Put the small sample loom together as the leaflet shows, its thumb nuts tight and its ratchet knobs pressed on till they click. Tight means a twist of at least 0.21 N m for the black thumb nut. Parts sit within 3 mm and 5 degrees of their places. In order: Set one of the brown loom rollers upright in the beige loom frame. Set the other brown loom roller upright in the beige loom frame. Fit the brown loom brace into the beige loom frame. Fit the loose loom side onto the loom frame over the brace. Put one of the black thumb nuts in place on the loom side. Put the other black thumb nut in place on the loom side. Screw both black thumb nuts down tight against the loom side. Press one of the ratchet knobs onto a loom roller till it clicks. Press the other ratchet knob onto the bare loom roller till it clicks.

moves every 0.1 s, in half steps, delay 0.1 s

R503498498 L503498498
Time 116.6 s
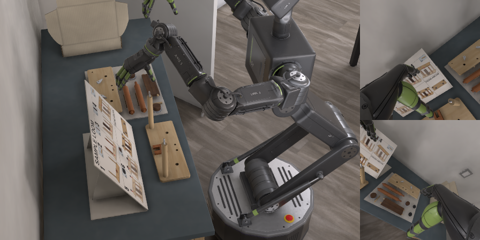C542 R475762692499600499402499480096t515488623i521606624m504606625r487607622l472604602e522751760 L457779605501600500598499520096t515512623i521394624m504394625r487393622l472396602e527764558

hold
Ri501500500r500489501l500498501
Ri502500500m501500500r500458494l502476507 L502498499
Rm502500500r502436467l506446496
Rm502500500r503448447l507438468
Ri501500500r502475456l504461454
Rl502488462
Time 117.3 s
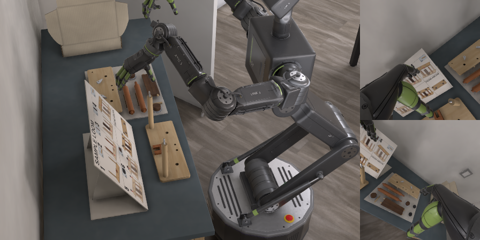C542 R475762692499600499402499480096t515488623i523606624m506606625r489543592l477551598e522751760 L457779605501600500598499520096t515512623i521394624m504394625r487393622l472396602e527764558

Rl500500484
Rt500501500i500499500m500499500r500501495l501501494
Rt500512501i500485501m500488500
Ri500485501
Rt500514501i500487500m500488500
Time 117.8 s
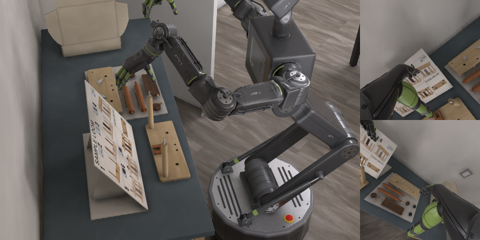C542 R475762692499600499402499480096t515491624i524601625m506603625r490540567l479539560e522751760 L457779605501600500598499520096t515512623i521394624m504394625r487393622l472396602e527764558

Rt500512500i500489500m500488500
Rt500513500i500488500m500488500
Rt500513500i500488500m500488500
Rt500512500i500488500m500488500
Rt500510500i500495500m500488500
